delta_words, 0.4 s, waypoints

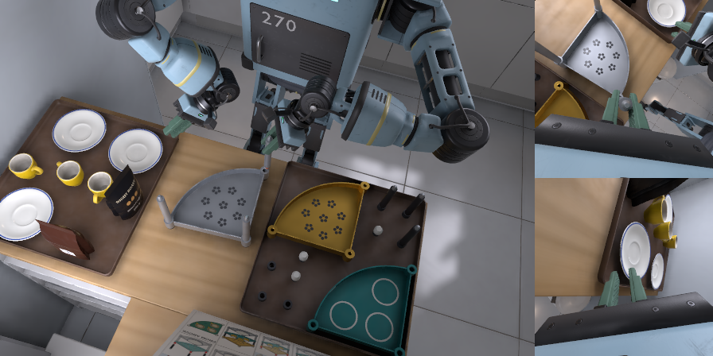R -221 1006 683, -73 60 -32, -55 -80 -25, 18. L 45 897 574, -49 87 -6, -12 0 99, 17. Base. Camera 1931, 4 88 47, 100 -5 0

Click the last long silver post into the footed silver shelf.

R right 0 L left 6 down 5 near 1 tipnear 1 close 17 B500500500
